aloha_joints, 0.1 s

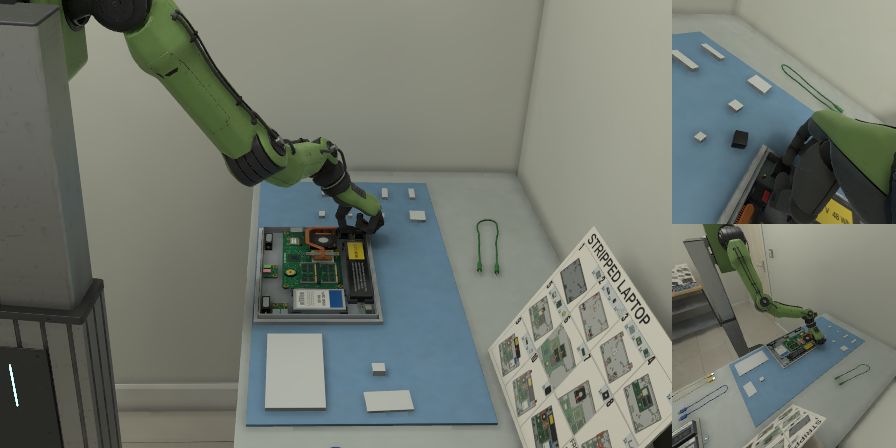R joints 2 35 65 -60 83, 389 -542 20, 3 4 -100, 14 -99 -3, 5, tips 18 32 106, 18 60 108, 6 44 64, -10 42 58. Torso joints 868. Base. Camera -1246 -594 978, 87 6 -49, 8 -100 4
[0.027, 0.606, 1.130, -1.044, 1.457, 0.05, 0.018, 0.032, 0.106, 0.018, 0.060, 0.108, 0.006, 0.044, 0.064, -0.010, 0.042, 0.058, 0.868, 0.000, 0.000, 0.000]

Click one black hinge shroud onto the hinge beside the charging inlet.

[0.027, 0.606, 1.128, -1.043, 1.456, 0.00, 0.017, 0.035, 0.104, 0.019, 0.056, 0.106, 0.006, 0.044, 0.064, -0.010, 0.041, 0.058, 0.868, 0.000, 0.000, 0.000]
